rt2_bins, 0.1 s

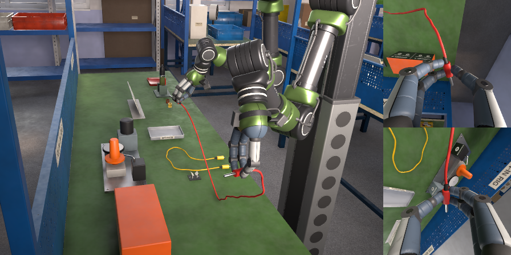R 429 -213 1077, 63 7 -77, 57 64 52, 8, tips 0 -14 144, 12 11 145, -12 9 147. L 458 526 1178, 9 0 -100, 0 100 0, 9, tips 0 14 145, 12 -14 144, -12 -8 146. Base. Camera 750 1144 1571, -25 -88 -41, -97 26 4

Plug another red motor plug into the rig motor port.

0 126 143 119 132 129 119 255 128 128 128 128 128 128 128 128 128 127 137 129 128 129 128 255 128 128 128 128 128 128 128 128 128 128 128 128
